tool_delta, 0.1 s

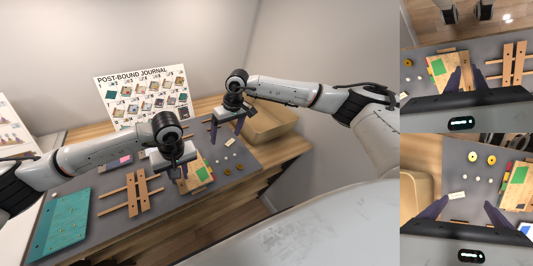R 114 450 400, -1 100 0, -91 0 -41, 113. L -77 474 219, -1 100 0, -92 0 -40, 34. Base. Camera 526, 0 73 69, 100 0 0

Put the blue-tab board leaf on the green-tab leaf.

R500500500 L484504481500500500540 B500500500
